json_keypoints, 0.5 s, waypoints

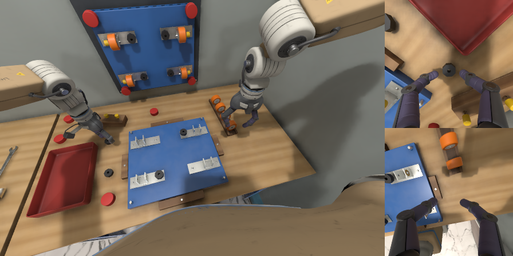R 349 -251 148, 0 0 -100, -28 -96 0, 45, tips 0 -31 146, 0 30 146. L 489 268 36, 0 0 -100, 68 73 0, 42, tips 0 30 146, 0 -29 146. Base. Camera 92 -18 554, 56 -14 -81, -25 -97 0
{"right": {"points": [348.3, -250.8, 268.0, 358.0, -219.6, 148.0, 339.5, -282.0, 147.9], "thumb": [0.0, -31.2, 145.7], "index": [0.0, 30.4, 146.1]}, "left": {"points": [488.5, 268.1, 156.4, 509.8, 290.7, 36.4, 467.4, 245.4, 36.4], "thumb": [0.0, 29.6, 145.9], "index": [0.0, -29.1, 146.4]}, "base": [0.0, 0.0, 0.000]}

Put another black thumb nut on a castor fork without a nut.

{"right": {"points": [348.2, -250.9, 268.0, 358.0, -219.3, 148.1, 339.4, -282.2, 148.0], "thumb": [0.0, -31.2, 145.8], "index": [0.0, 31.3, 146.1]}, "left": {"points": [489.1, 268.2, 138.9, 510.0, 291.1, 18.9, 468.0, 245.3, 18.9], "index": [0.0, -28.3, 146.5]}}
